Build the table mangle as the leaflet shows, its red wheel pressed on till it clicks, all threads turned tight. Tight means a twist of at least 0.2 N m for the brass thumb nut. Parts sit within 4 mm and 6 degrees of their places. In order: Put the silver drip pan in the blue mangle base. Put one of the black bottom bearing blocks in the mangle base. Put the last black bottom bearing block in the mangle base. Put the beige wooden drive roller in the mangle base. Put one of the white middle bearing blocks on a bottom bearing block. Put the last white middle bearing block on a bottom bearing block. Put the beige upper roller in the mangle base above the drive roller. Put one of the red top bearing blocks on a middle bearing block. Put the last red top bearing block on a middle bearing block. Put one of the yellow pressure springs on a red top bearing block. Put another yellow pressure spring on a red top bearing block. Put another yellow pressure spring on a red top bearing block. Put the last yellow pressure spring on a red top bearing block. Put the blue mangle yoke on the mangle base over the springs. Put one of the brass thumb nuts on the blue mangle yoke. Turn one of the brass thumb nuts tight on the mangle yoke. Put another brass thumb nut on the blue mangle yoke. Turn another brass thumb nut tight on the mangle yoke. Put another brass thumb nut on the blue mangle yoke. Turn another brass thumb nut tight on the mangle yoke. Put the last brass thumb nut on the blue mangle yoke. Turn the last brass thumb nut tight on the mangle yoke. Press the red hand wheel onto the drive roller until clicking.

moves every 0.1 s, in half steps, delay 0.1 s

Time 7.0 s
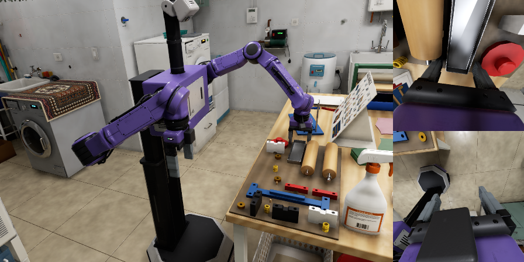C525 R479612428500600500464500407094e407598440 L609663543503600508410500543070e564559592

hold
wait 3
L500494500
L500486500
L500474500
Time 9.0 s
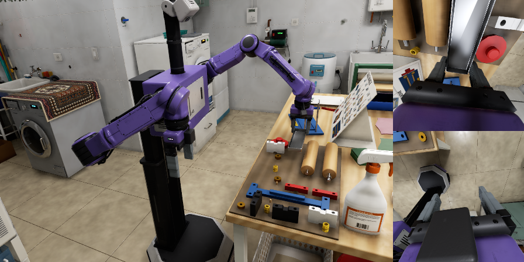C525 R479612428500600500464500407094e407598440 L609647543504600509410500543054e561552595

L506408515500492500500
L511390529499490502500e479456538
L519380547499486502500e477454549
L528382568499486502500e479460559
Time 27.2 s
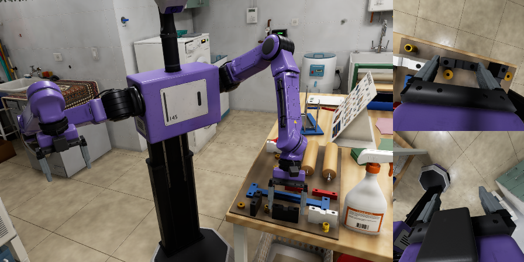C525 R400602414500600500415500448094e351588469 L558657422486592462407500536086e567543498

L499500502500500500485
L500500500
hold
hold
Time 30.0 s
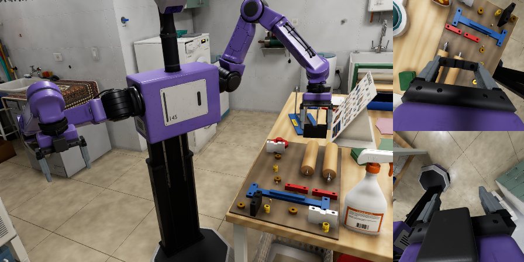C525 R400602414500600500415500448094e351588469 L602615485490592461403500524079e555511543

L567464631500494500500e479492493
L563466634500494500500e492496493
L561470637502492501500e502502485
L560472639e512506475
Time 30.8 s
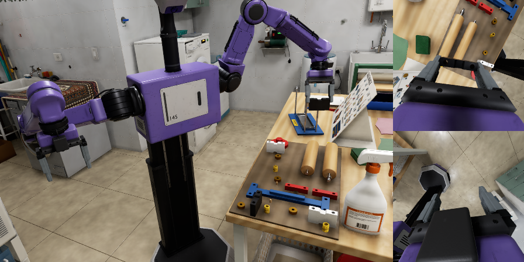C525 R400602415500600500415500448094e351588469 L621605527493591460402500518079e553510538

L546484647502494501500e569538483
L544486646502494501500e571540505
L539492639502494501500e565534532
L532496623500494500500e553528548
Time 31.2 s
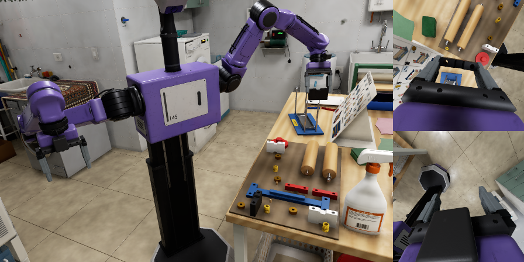C525 R400602415500600500415500448094e351588469 L628602550494591460401500514079e563515535

L523506598e540522547
L513516567e528518536
L507520536
L503516515
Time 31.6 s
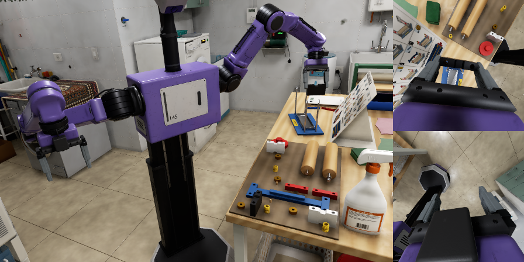C525 R400602415500600500415500448094e351588469 L632603566495591459401500512079e571519543

L502510505
hold
hold
L500500500
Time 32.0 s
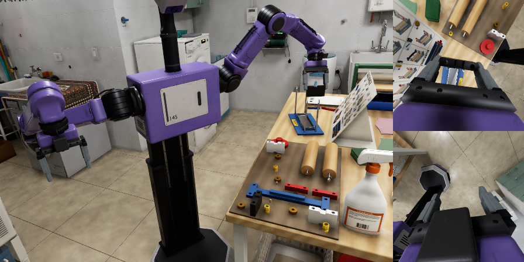C525 R400602415500600500415500448094e351588469 L632604567495591460401500512079e572521544

hold
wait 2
L502504513
L502508524e515512502
L505514537e525522500
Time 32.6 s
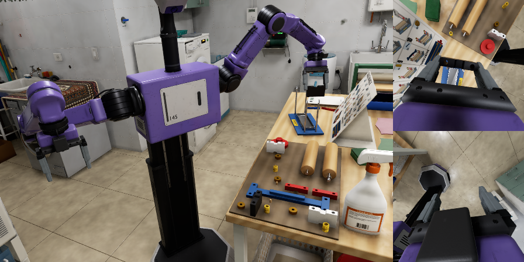C525 R400602414500600500415500448094e351588469 L632605567495591460401500512079e572521544

L505520540
L507524533501500498500
L504524521
L501524510
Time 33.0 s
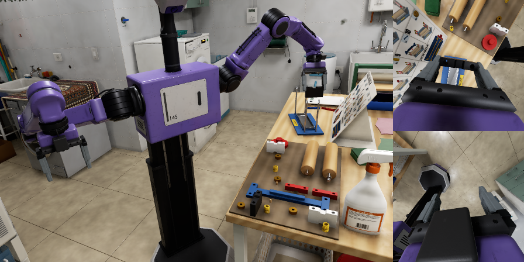C525 R400602415500600500415500448094e351588469 L633608573495591460401500512079e576524545

L500522504
L499522502
L500522500
L500522500
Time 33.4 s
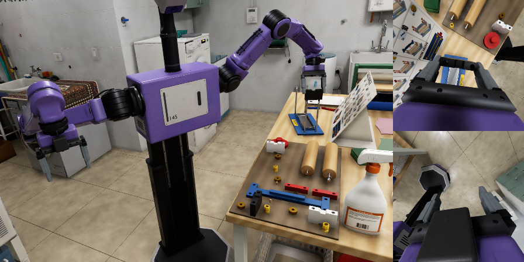C525 R400602415500600500415500448094e351588469 L633611574496592460401501512079e578526546

L500522500
L500522500
L500520500
L500514500
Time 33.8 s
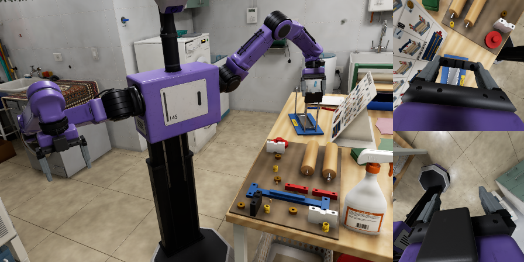C525 R400602415500600500415500448094e351588469 L633615574496592460401501512079e579527546

hold
hold
hold
L500516500
L500534500
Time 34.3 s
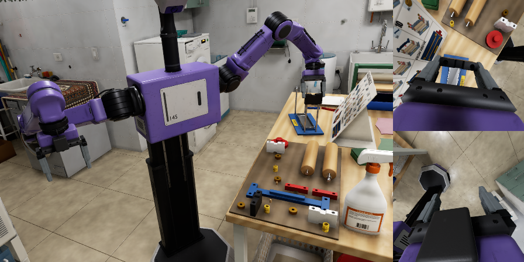C525 R400602415500600500415500448094e351588469 L633616574496592460401501512079e579528546

L500562500e524528502
L500582500e532538504
L499602502
L499614502
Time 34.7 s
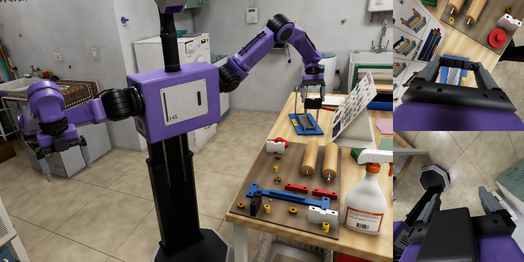C525 R400602415500600500415500448094e351588469 L633624574495592460401501512079e582531547

L499622502
L499622502
L499606502
L500582500e524548514
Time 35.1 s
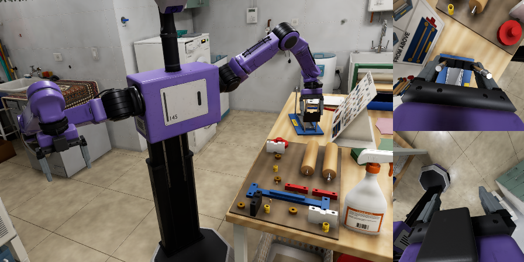C525 R400602415500600500415500448094e351588469 L633643574495592460401500513079e589540551

L500554500
L500534500
L500518500
L500510500500500500510
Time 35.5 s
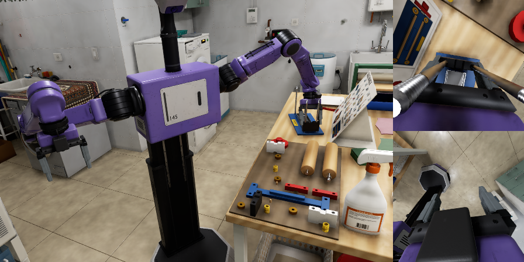C525 R400602415500600500415500448094e351588469 L633654574496592460401501512079e592546553

hold
hold
hold
hold
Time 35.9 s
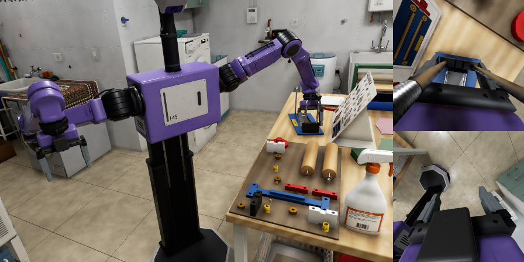C525 R400602415500600500415500448094e351588469 L633655574496592460401501512089e592547553

hold
L500482500
L500460500
L500428500
L498402499
L498378499
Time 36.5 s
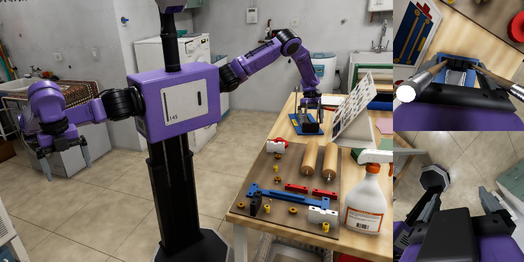C525 R400602415500600500415500448094e351588469 L633651574496592460401501512089e591544552

L498362499e457432471
L498354499e453434474
L498354495e450436474
L494364474499510502500
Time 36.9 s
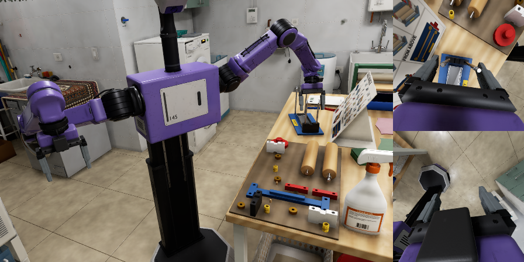C525 R400602415500600500415500448094e351588469 L633630574496592460401501512089e585534548

L489382446499522502504
L482412410499534502500
L477440382499542502500
L469464363501544503500e452474425
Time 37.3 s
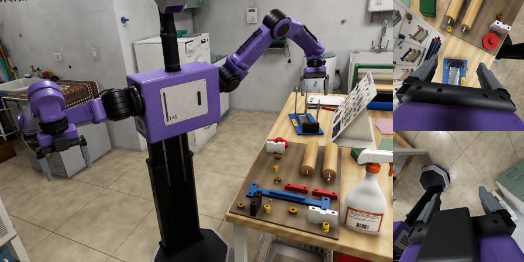C525 R400602415500600500415500448094e351588469 L632611568493592461402501521093e576524542

L463480356502546501500e453480421
L457490355500546500500e452486423
L455494356499548502500e450488429
L449498357499548502500e450490433
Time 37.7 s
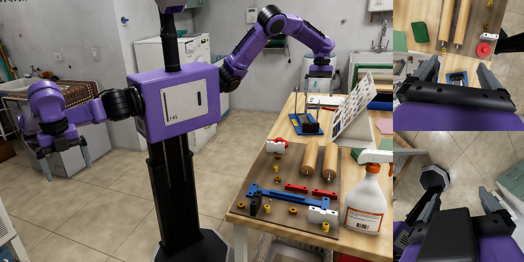C525 R400602415500600500415500448094e351588469 L627606546483592465410500544093e568520530

L445500360499548502500e448494437
L440506361499546502500e447496439
L436508364499546502500e445498442
L432508364499546502500e445500447
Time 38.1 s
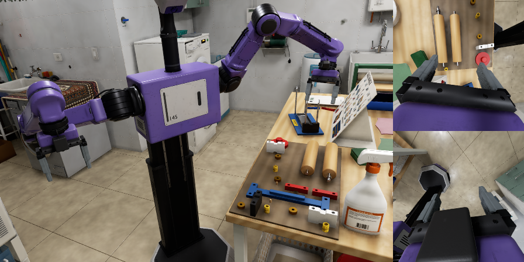C525 R400602415500600500415500448094e351588469 L619606524474592470424500565093e560519520

L427510368499546502500e444502448
L423512370499548502500e445504451
L420514373499548502500e444508453
L413516376499548502500e445510455
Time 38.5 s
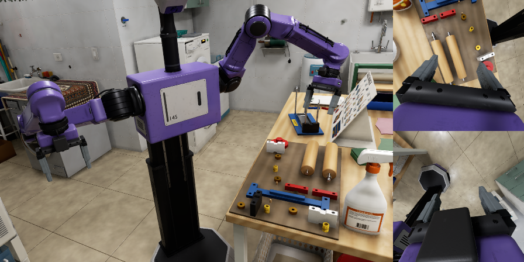C525 R400602415500600500415500448094e351588469 L609607503468592478442500582093e551519511

L411518380499546502500e443512459
L407520384499546502500e449506472
L403522386499546502500e465498492
L398522391499546502500e476492502
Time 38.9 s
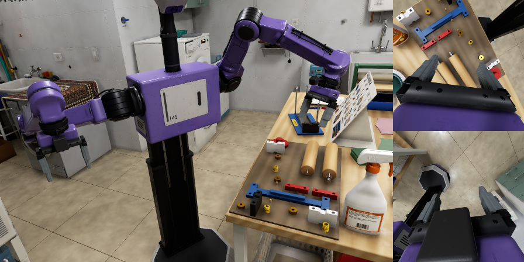C525 R400602415500600500415500448094e351588469 L595609483463592487465499594093e542521504

L396522394497546501500e485492506
L394524398497546501500e490496501
L393526401497546501500e496502495
L388528405499546502500e501508489
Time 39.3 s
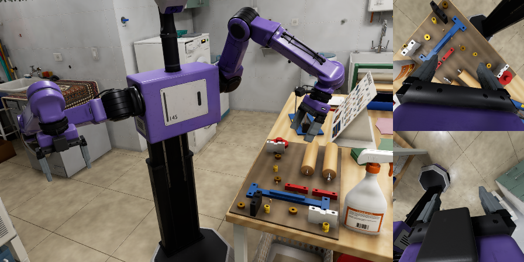C525 R400602415500600500415500448094e351588469 L580613466460592497490499599093e539520504

L386532409499546502500e504514484
L384534412499546502500e505520478
L384538417499546502500e508526473
L383542423499546502500e511534465
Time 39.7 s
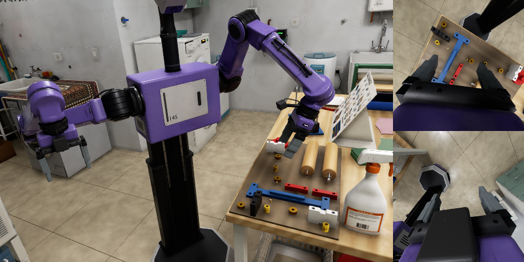C525 R400602415500600500415500448094e351588469 L562618452460591507516499599093e539522502

L385552427497544501500e509542459
L401572440497536501500e515552453
L419592453497526501500e523562451
L449600472499516502500e531564457
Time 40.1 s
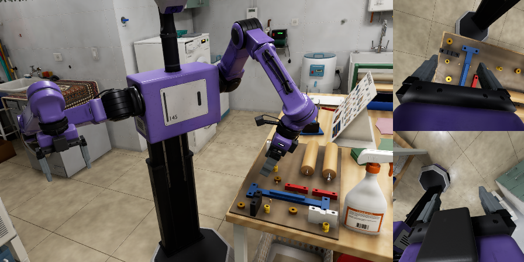C525 R400602415500600500415500448094e351588469 L544626440463591517539499592093e540528495

L474598485e527558464
L493582496e519546474
L500562500e511532481
L499538502e506520490
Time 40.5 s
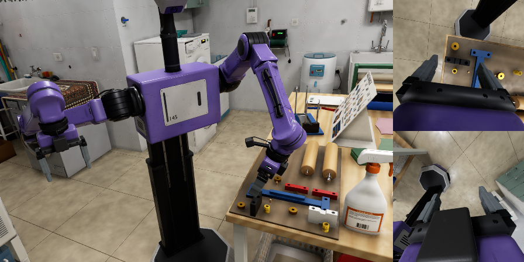C525 R400602414500600500415500448094e351588469 L538641436464591519546499589093e544538489

L499522502
L500510500
hold
hold
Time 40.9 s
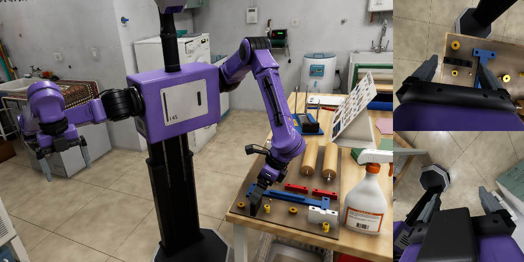C525 R400602415500600500415500448094e351588469 L538646436464591519546500589093e545541487

hold
hold
L501516503498500499500
L501534503
L501550503
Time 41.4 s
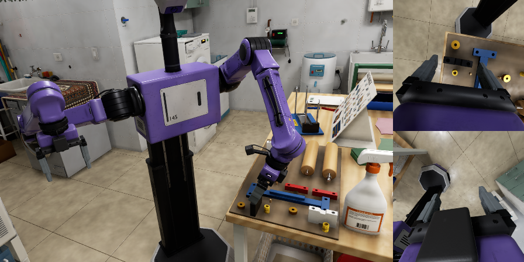C525 R400602415500600500415500448094e351588469 L538647436464591519545500589093e545541487

L502554501
L502544501
L502532501
hold
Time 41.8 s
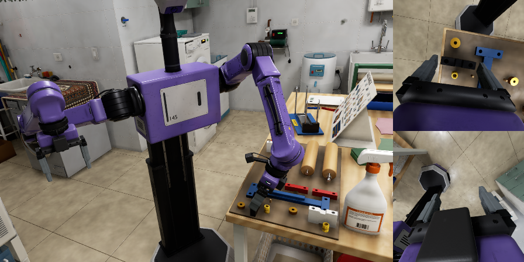C525 R400602414500600500415500448094e351588469 L538655436464591518546500589093e546545485

L500508500
hold
L500502500500500500477
L500500500
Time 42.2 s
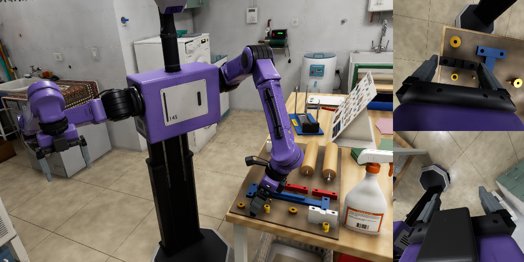C525 R400602415500600500415500448094e351588469 L538657436464591518546500589093e546547484

hold
hold
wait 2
L502482501500502500500
L504462505500504500500
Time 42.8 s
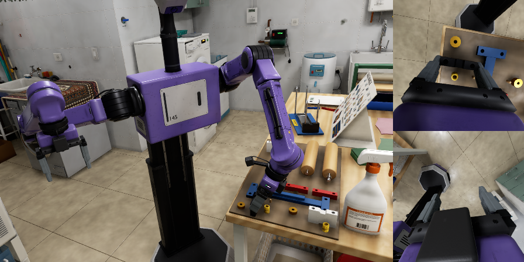C525 R400602415500600500415500448094e351588469 L538657436464591518546500589079e546547484

L522438514500508500500
L543424531500512500500
L568418547500516500500
L587420562502520501500
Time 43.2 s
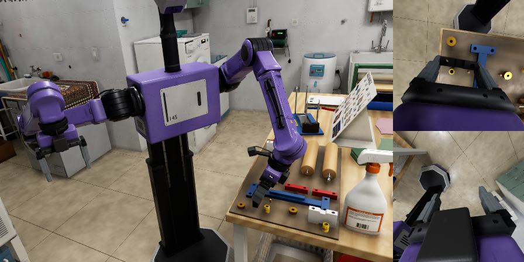C525 R400602414500600500415500448094e351588469 L542648439465592520549500587079e547541487

L600426572502522501500
L607434580502522501500
L609440584502522501500
L609444588502522501500
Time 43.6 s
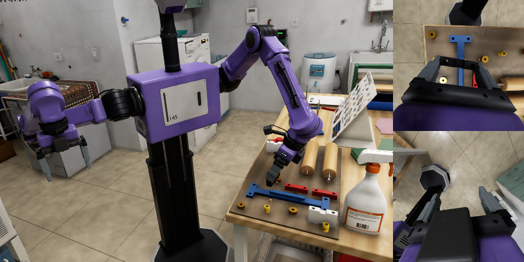C525 R400602414500600500415500448094e351588469 L557636450467592523559501581079e552532496

L609448593503522499500
L608452594501522498500
L606454598501522498500
L604456601500522500500
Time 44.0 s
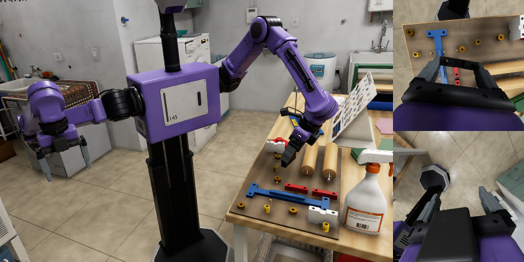C525 R400602415500600500415500448094e351588469 L574628464470592527568500573079e558526506

L602458605502522501500
L600460608502522501500
L599462610503522499500
L595462613503522499500
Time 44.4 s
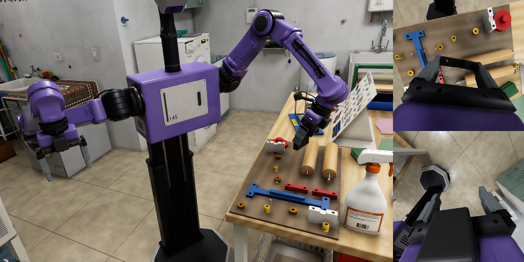C525 R400602415500600500415500448094e351588469 L590621481473592530576501565079e563522517

L592464615503522499500
L588464618503522499500
L586466621501522498500
L582468624501522498500
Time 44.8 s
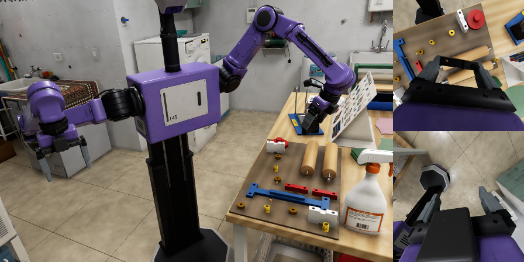C525 R400602415500600500415500448094e351588469 L604616499477592533583500555079e566519528

L579470626500522500500
L575470629502522501500
L571472631503522499500e494488552
L564474627503522499500e485486526
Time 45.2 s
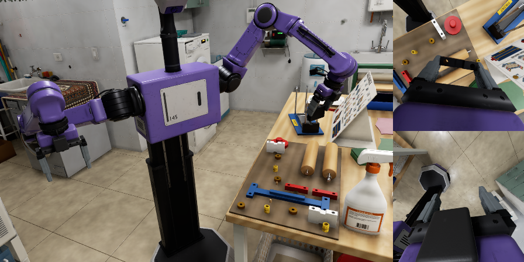C525 R400602415500600500415500448094e351588469 L616611518481592535589501545079e567518540

L546480594e483486506
hold
L511492522
hold
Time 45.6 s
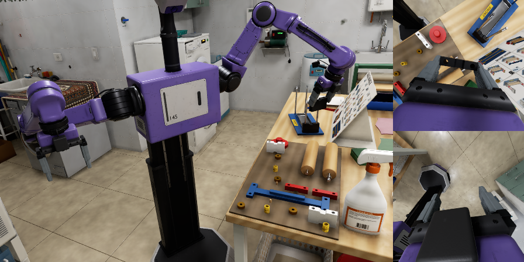C525 R400602415500600500415500448094e351588469 L623608532485592537592500538079e566516544

hold
L502500501500502500500
hold
hold
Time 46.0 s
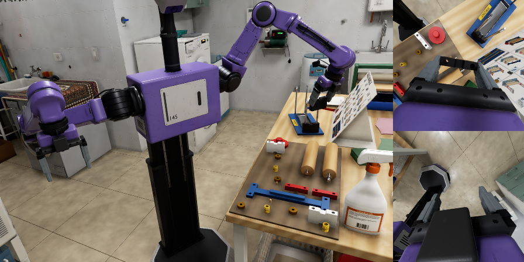C525 R400602415500600500415500448094e351588469 L623608533485591538593500538079e565516543

hold
L516492541500506500500e491496495
L532486582500512500500e486492492
L546480619500518500500e484492489
L549476635500520500500e486494488
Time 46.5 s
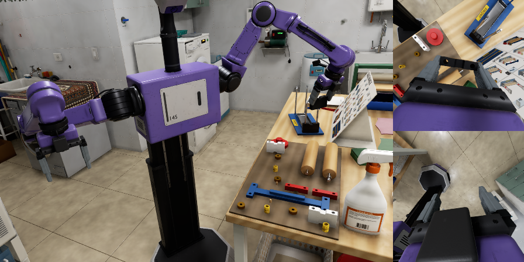C525 R400602414500600500415500448094e351588469 L625607537486591538594500535079e565515543

L547476641501522498500e492498486
L545476642501522498500e498500487
L540478641501522498500e504504489
L535480643503522499500e512508491
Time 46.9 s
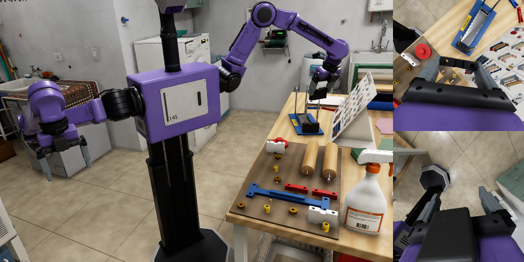C525 R400602415500600500415500448094e351588469 L632604559490592538597501524079e563515541

L531482646503522499500e519512495
L527484648503522499500e523514499
L525486649501522498500e529518505
L520488649501522498500e533522511
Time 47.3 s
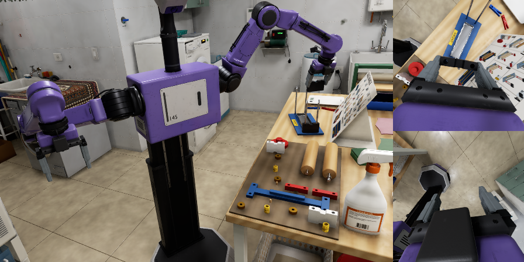C525 R400602415500600500415500448094e351588469 L637601581494592540599501513079e566516541

L516490648501522498500e536526518
L511494648503522499500e540530527
L509498649503522499500e541532537
L506504645503522499500e540534547
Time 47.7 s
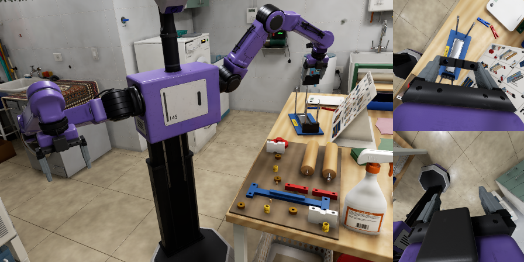C525 R400602415500600500415500448094e351588469 L640600605499592540600500501079e571520544

L503512630501520498500e538536546
L500520610501516498500e535536540
L498526577e528532527
L500528546
